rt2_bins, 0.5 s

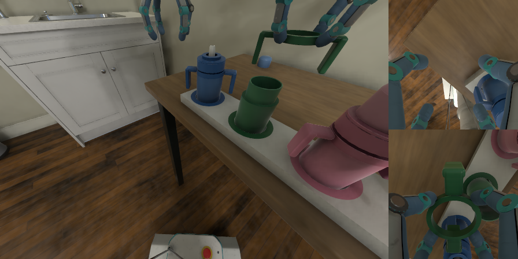R 408 -152 965, 0 0 -100, -34 94 0, 57, tips 0 -34 123, 35 0 123, 0 36 123, -35 0 123. L 551 73 944, 0 0 -100, 65 -76 0, 77, tips 0 46 122, 45 0 123, 0 -45 123, -45 0 123. Base. Camera 158 3 1000, 71 2 -71, 3 -100 0

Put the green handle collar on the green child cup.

0 93 163 104 129 128 164 171 128 128 128 128 128 128 128 128 128 128 128 128 128 128 128 128 128 128 98 128 128 128 128 128 128 128 128 128 128 128 128 128 128 128
